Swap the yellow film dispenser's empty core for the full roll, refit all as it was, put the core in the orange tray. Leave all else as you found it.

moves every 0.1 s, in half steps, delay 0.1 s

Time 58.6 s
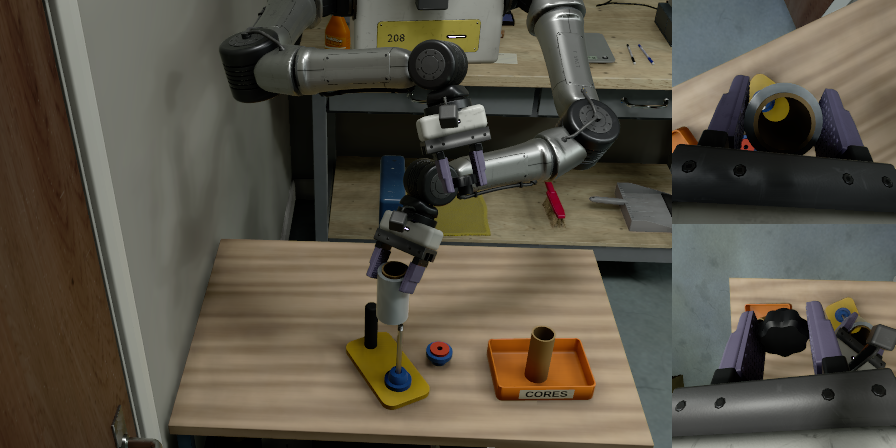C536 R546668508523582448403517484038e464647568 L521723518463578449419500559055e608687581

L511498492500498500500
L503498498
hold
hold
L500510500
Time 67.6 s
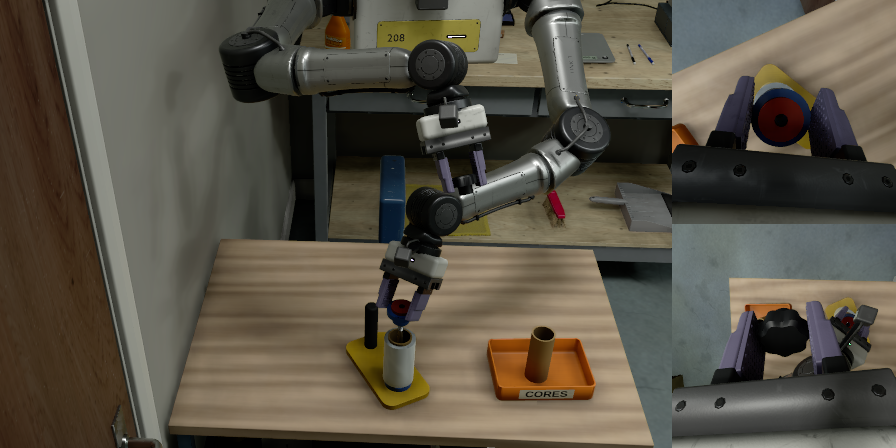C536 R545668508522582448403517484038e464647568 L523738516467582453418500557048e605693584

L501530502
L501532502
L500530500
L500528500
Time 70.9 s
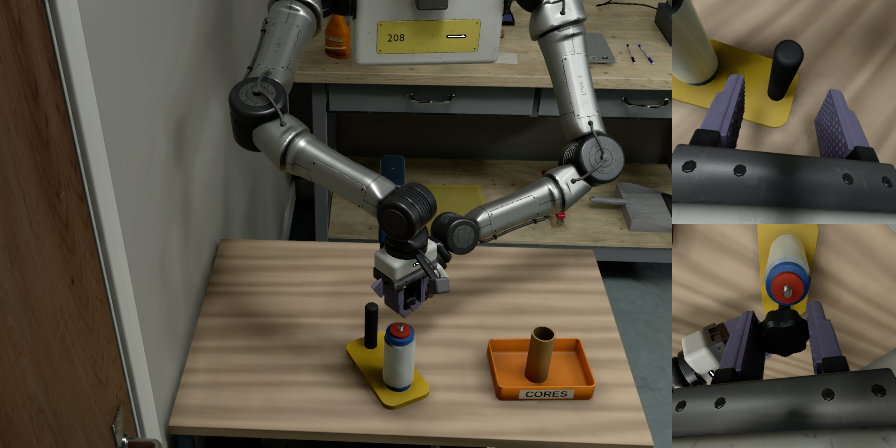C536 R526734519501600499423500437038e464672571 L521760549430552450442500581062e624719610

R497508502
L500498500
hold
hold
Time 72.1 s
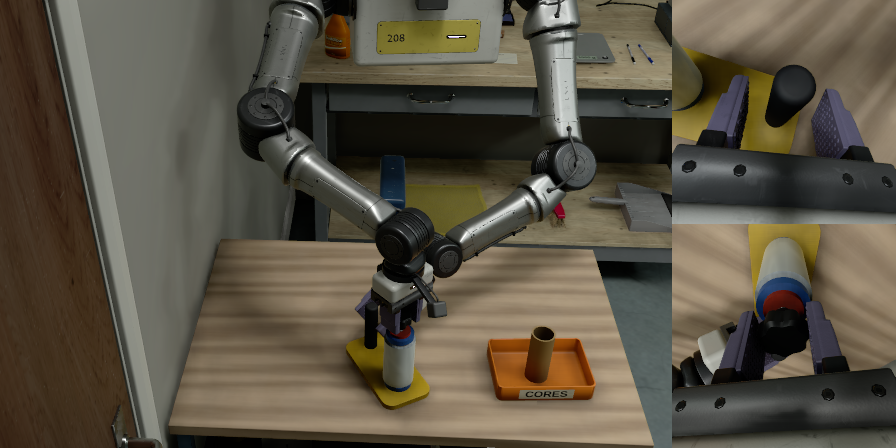C536 R525745519500600500424500435038e467677573 L512768543430552450442500581053e611722610

R500506500 L493508493500500500497
R500506500
L500500500499500498497
L501500502
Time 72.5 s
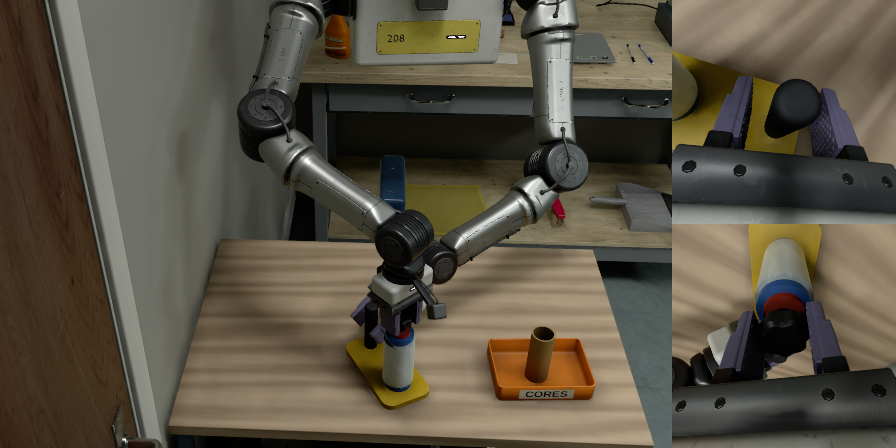C536 R525746519500600500424500435038e467678573 L510770541430551450442500581047e607722609

L501500502500500500497
hold
L500500500500500500476
R500506500500528500500
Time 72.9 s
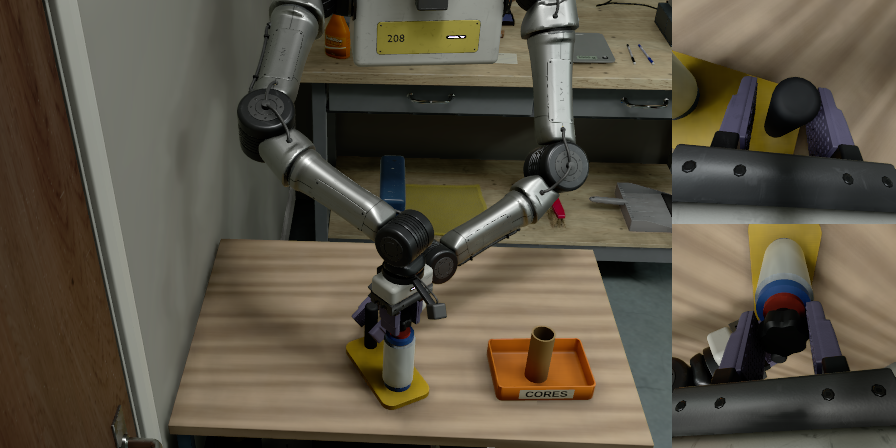C536 R525746519500600500424500435038e467678573 L511770541430551450442500581039e607722610

R500506500500566500500
R500506500500594500500
R500506500500606500500 L500500500500500500492
R500506500500612500500
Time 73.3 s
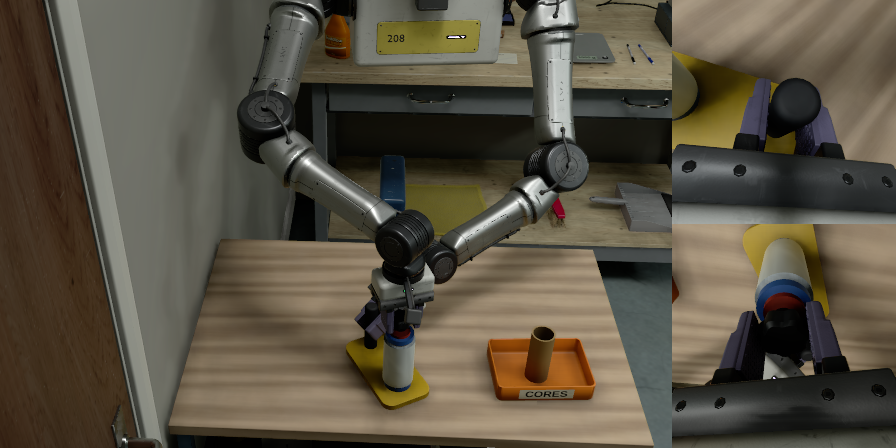C536 R525746519500600500402500481038e467679573 L510770541430551450442500581024e607722610

R500506500500614500500
R500506500500614500500
R500506500500614500500
R500506500500614500500
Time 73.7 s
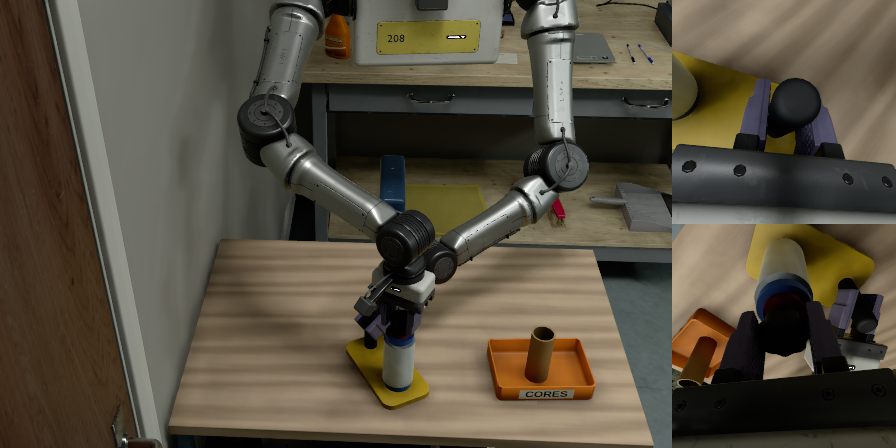C536 R525746519500600500426500567038e467681574 L510770541430551450442500581024e607722610

R500506500500614500500
R500506500500614500500
R499504498500614500500
R499504498500614500500e504522509
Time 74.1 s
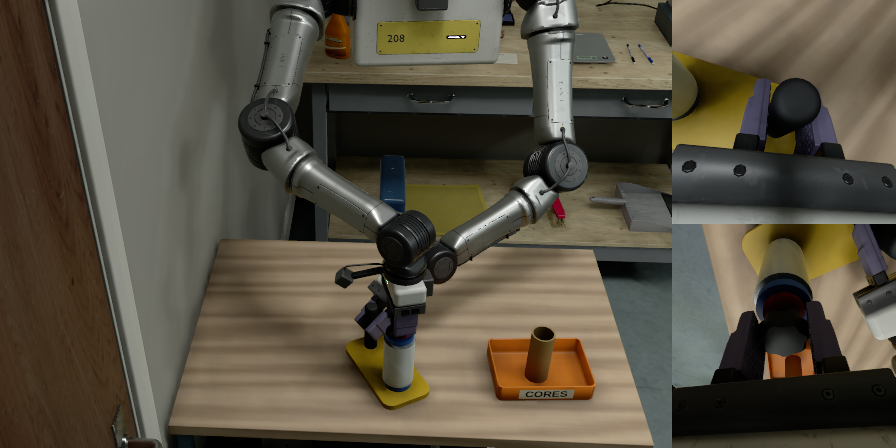C536 R525746519500600500490500599038e468683575 L510770541430551450442500581024e607722610

R499504498499614498500
R499504498499614498500
R499504498500614500500
R498504501500612500500
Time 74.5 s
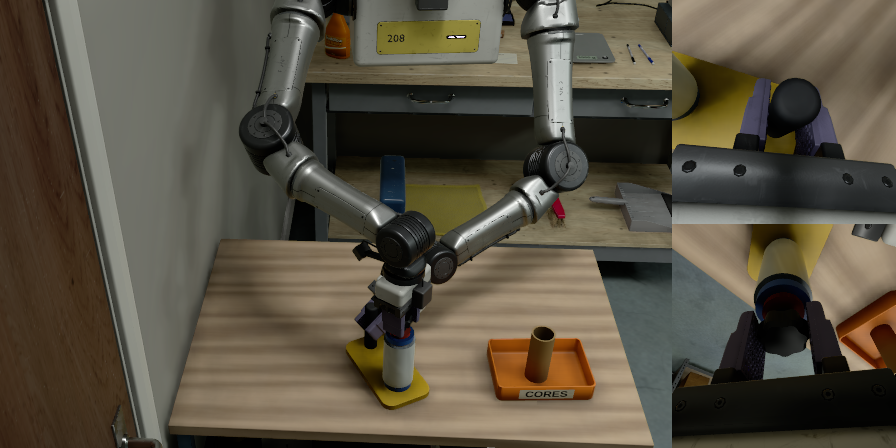C536 R525746519500600500567500574038e468687576 L510770541430551450442500581024e607722610

R498504501500614500500
R498504501500614500500
R498504501500614500500
R498504501500614500500
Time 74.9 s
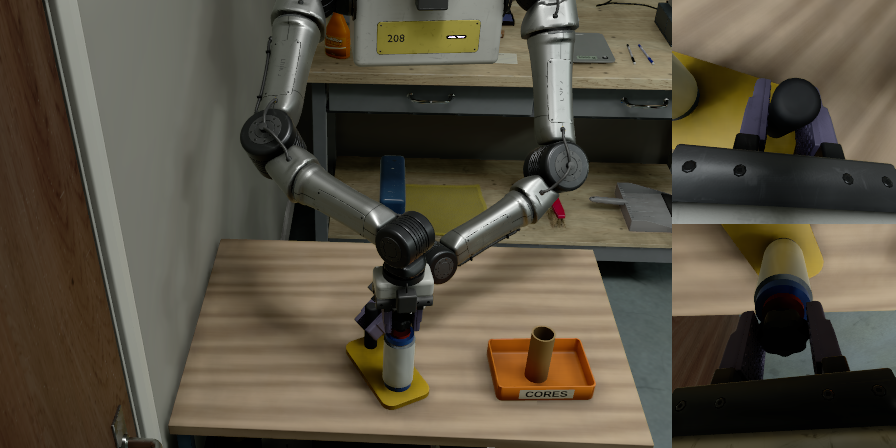C536 R525746519500600500600500500038e469690577 L510770541430551450442500581024e607722610

R498504501500612500500
R498504501500614500500e509526513
R498504501500614500500
R498504501500614500500
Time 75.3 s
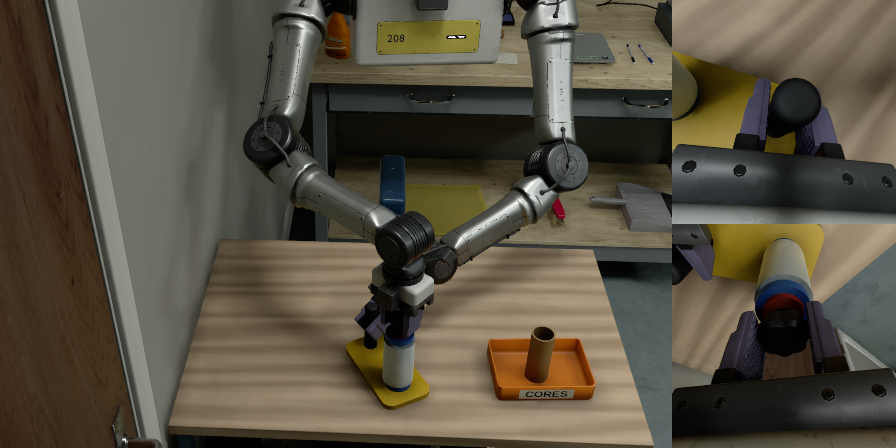C536 R525746519500600500567500426038e470694580 L510770541430551450442500581024e607722609

R498504501500614500500
R501504502500614500500
R501504502500612500500
R501504502500608500500
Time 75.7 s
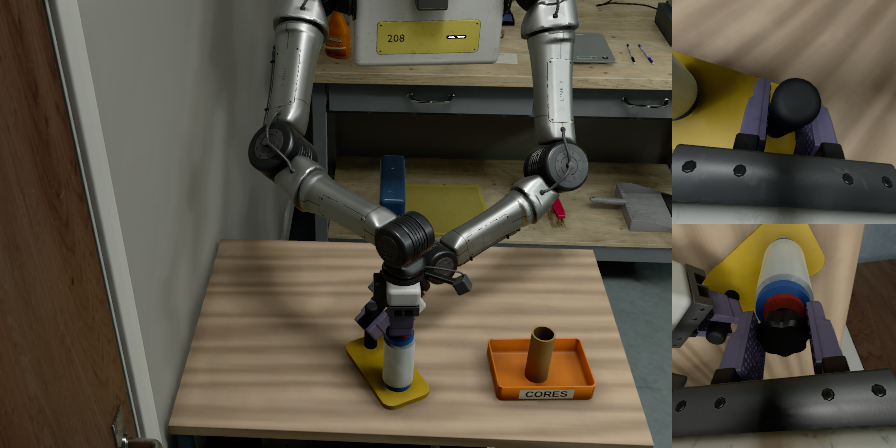C536 R525746519500600500491500400038e472698582 L510770541430551450442500581024e607722609

R500504500500600500500
R500504500500570500500
R500504500500532500500
hold
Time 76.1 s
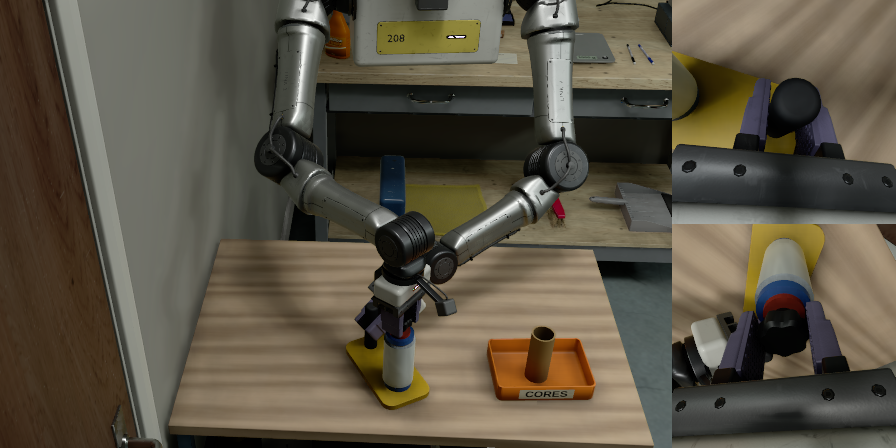C536 R525746519500600500436500423038e475702584 L510770541430551450442500581024e607722609

hold
R500500500
hold
hold
hold
R500500500500500500510
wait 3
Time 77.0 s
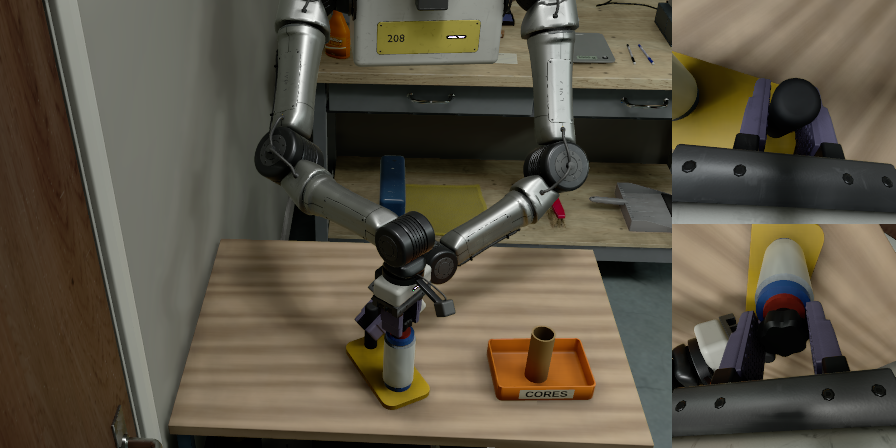C536 R525746519500600500435500424040e475702584 L511770541430551450442500581024e607722610

R500500500500494500500
R500502500500462500500
R498502501500424500500
R497502500500402500500 L500500500
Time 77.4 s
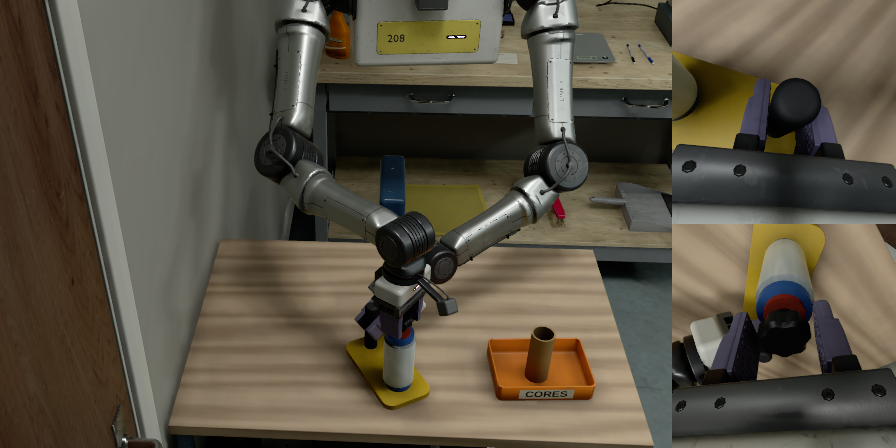C536 R525746519500600500445500417048e475702584 L511770541430551450442500581024e607722610

R500500500500392500500
R500500500500388500500
R500500500500388500500
R500500500500388500500
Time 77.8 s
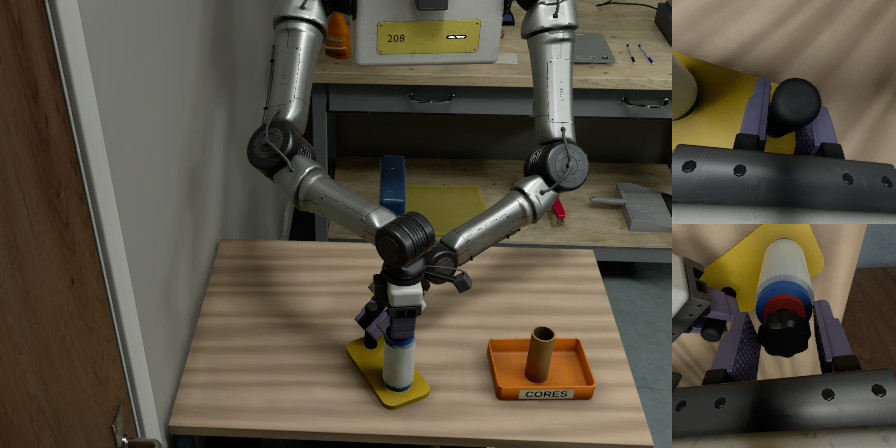C536 R525746519500600500519500402048e472697581 L511770541430551450442500581024e607722609

R502498499500388500500
R500498500500388500500
R500500500500388500500
R500500500500388500500
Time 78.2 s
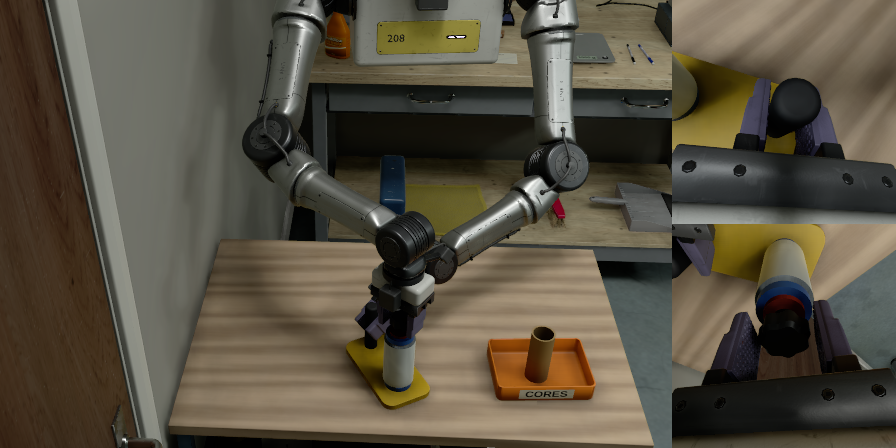C536 R525746519500600500585500448048e470693579 L511770541430551450442500581024e607722610

R500500500500388500500
R500500500500388500500
R500500500500388500500
R500498500500388500500
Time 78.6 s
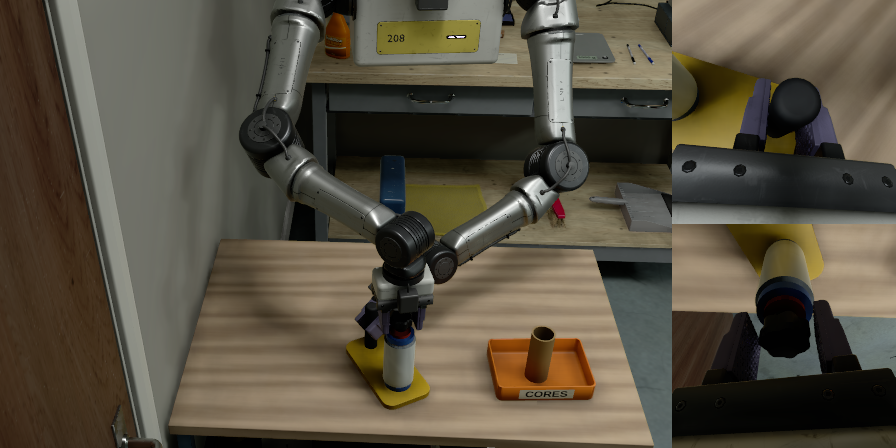C536 R525746519500600500596500528048e468689577 L511770541430551450442500581024e607722610

R499498498500388500500
R500500500500388500500e499492496
R500500500500388500500
R500500500500388500500
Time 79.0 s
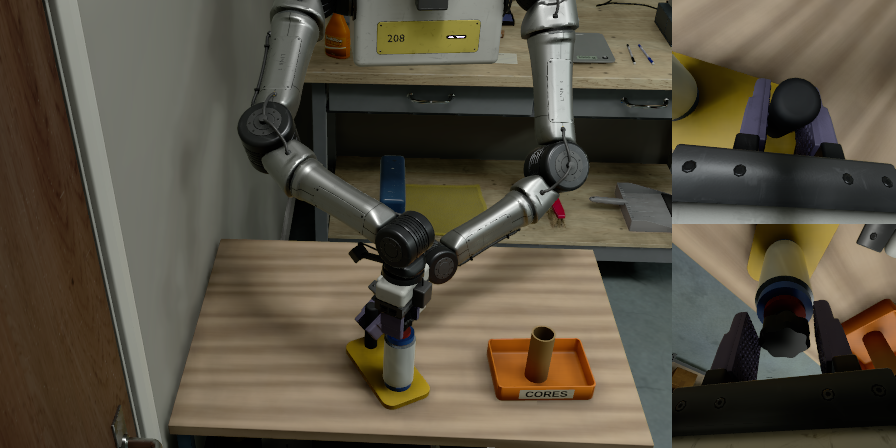C536 R525746519500600500543500590048e468686576 L511770541430551450442500581024e607722610

R499498498500388500500
R500500500500388500500
R500500500500388500500
R502500499500388500500
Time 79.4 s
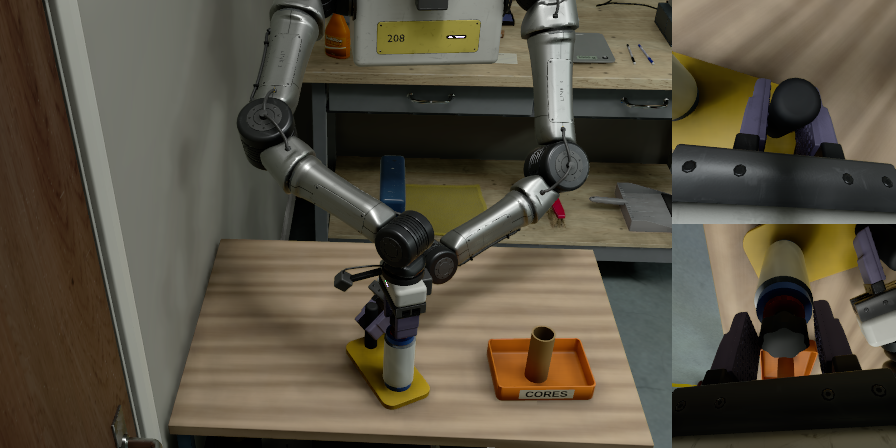C536 R525746519500600499463500593048e467683575 L511770541430551450442500581024e607722610

R502498499501388502500
R502498499500388500500
R500500500500388500500
R498500501500388500500
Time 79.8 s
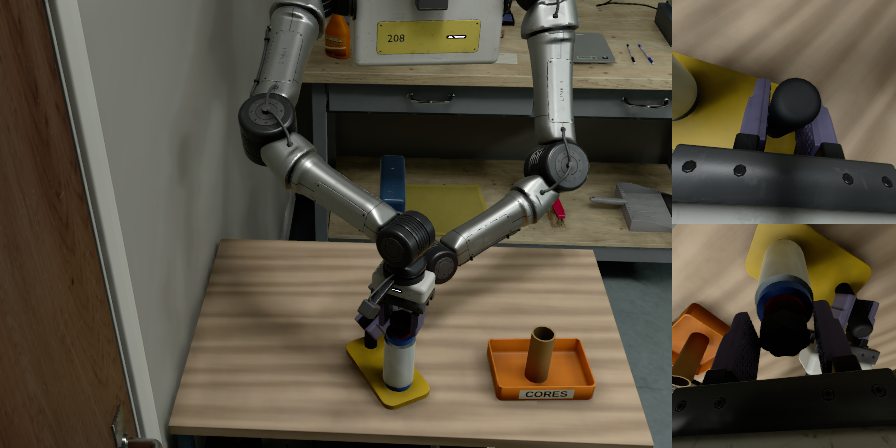C536 R525746519500600500406500535048e467680573 L511770541430551450442500581024e607722610

R500498500500390500486
R499500498500396500500
R502500499500408500500
R502500499500444500500
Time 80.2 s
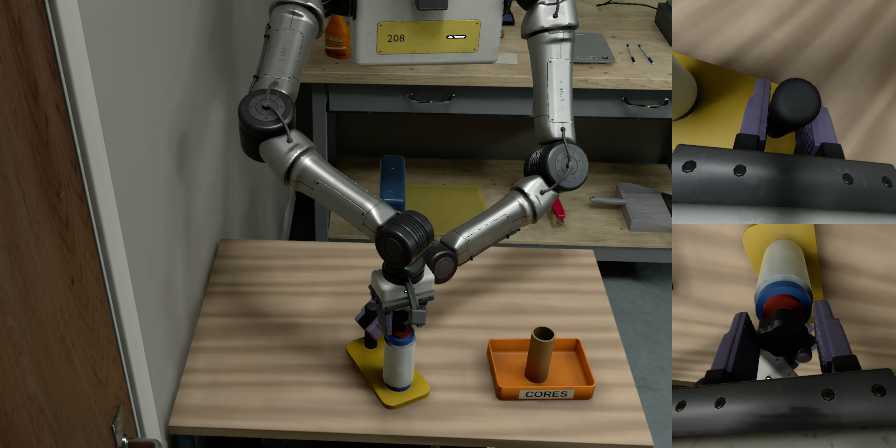C536 R525746519500600500410500456048e467678573 L511770541430551450442500581024e607722610

R500500500500480500500
R499500498500496500493
R499500498500506500500
R499500498500540500500
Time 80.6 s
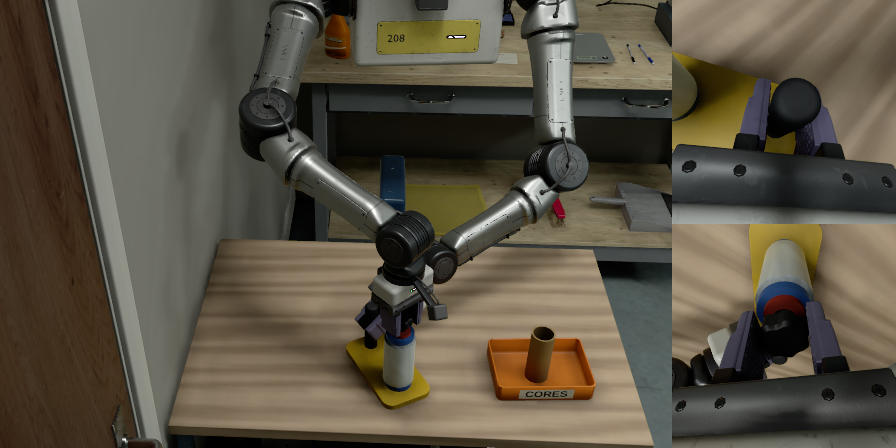C536 R525746519500600500424500435038e467677572 L511770541430551450442500581024e607722610

R499500498500576500500
R499500498500598500500
R500500500500608500500
R500500500500612500500e499516506
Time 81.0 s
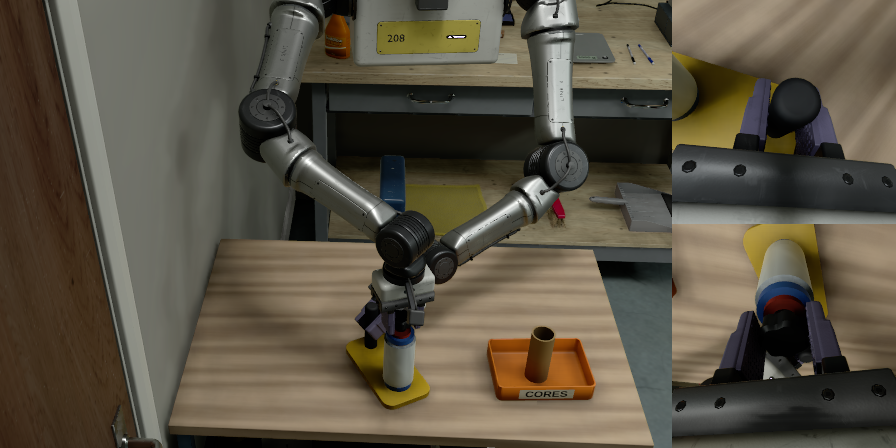C536 R525746519500600500403500477038e467678573 L511770541430551450442500581024e607722610

R500500500500612500500
R500500500500612500500
R500500500500612500500
R500500500500612500500
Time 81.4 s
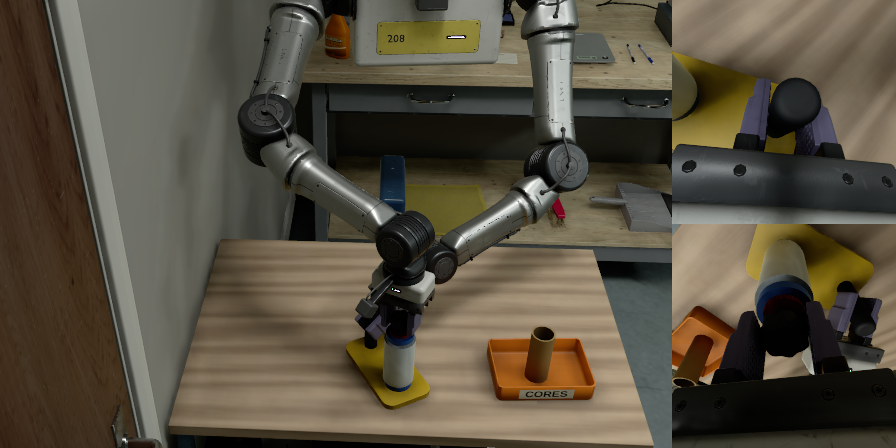C536 R525746519500600500424500565038e467682574 L511770541430551450442500581024e607722610

R500500500500612500500
R500500500500612500500
R500500500500612500500
R500500500500612500500
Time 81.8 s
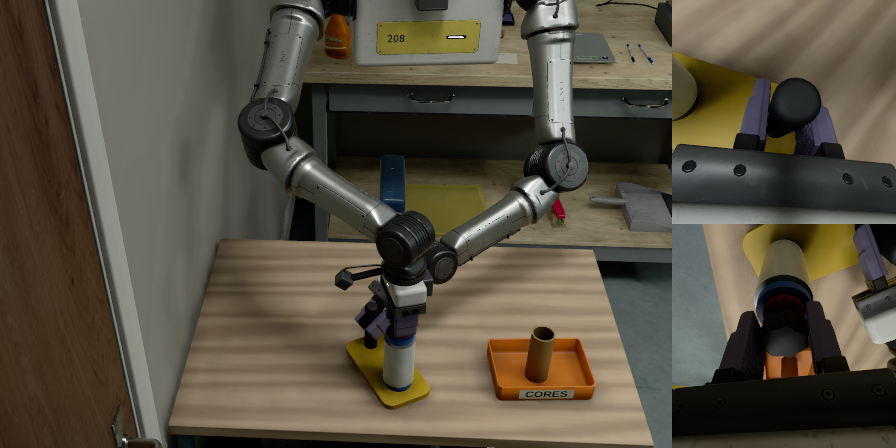C536 R525746519500600500486500599038e468683575 L511770541430551450442500581024e607723610

R500500500500614500500
R499500498500612500500e504520509
R499500498500612500500
R499500498500612500500
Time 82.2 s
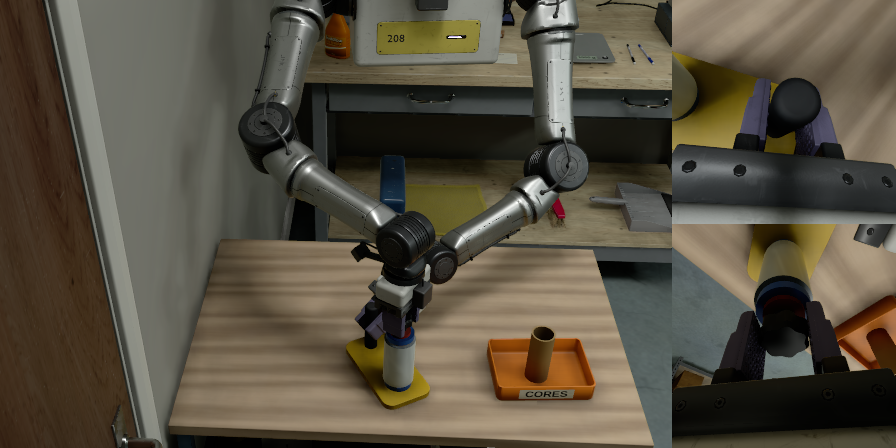C536 R525746519500600500564500577038e468687576 L511770541430551450442500581024e607722610

R500500500500612500500
R500500500500612500500
R499500498500612500500
R499500498500612500500
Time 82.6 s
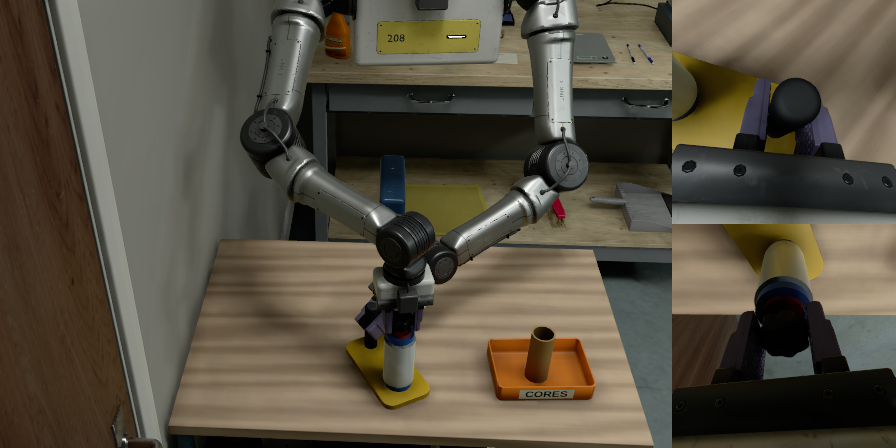C536 R525746519500600500600500504038e469690578 L511770541430551450442500581024e607722610

R500500500500612500500
R500500500500612500500
R500500500500612500500
R499500498500612500500
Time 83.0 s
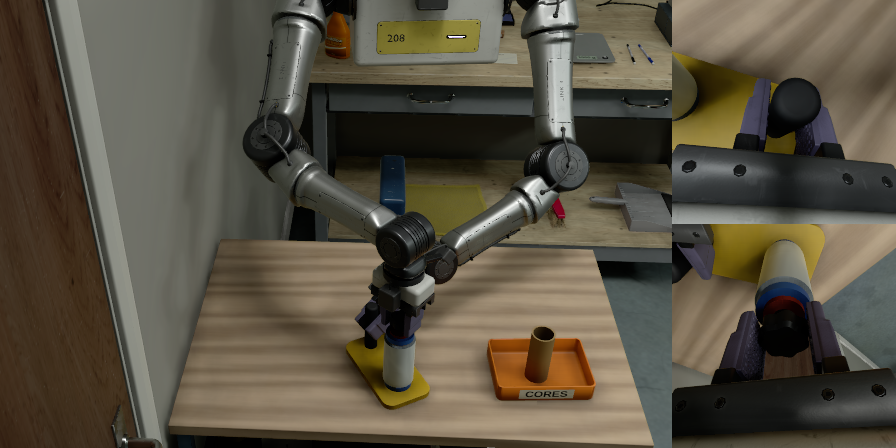C536 R525746519500600500570500429038e470694579 L511770541430551450442500582024e607722610

R499500498500612500500e512524514
R499500498500612500500
R500500500500612500500
R500500500500604500500
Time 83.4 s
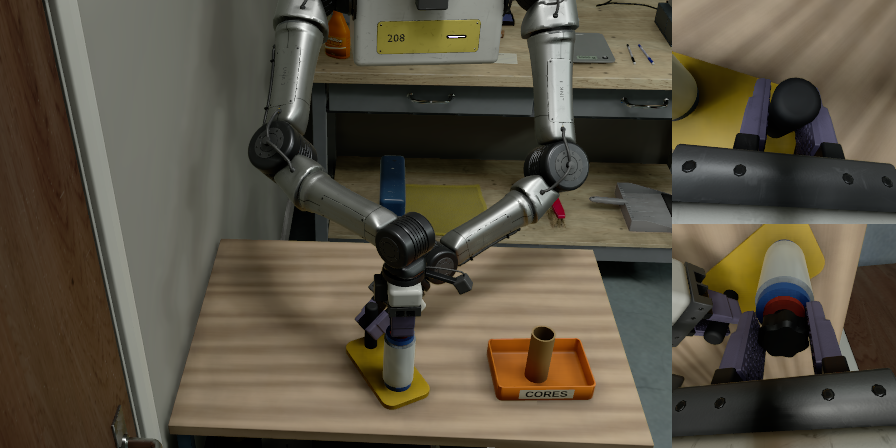C536 R525746519500600500494500400038e473698582 L511770541430551450442500582024e607722609

R500500500500590500500
R500500500500556500500
hold
hold
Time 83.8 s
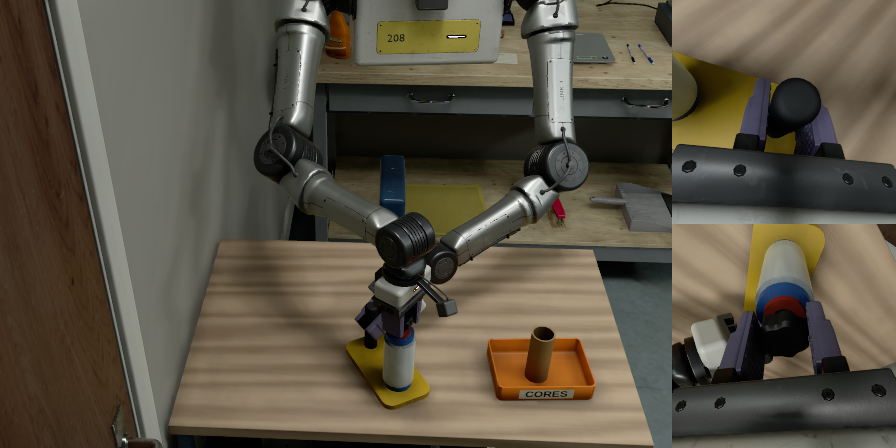C536 R525746519500600500437500423038e475701584 L511770541430551450442500582024e607722610

R500500500500500500500
R500500500500500500510
hold
hold
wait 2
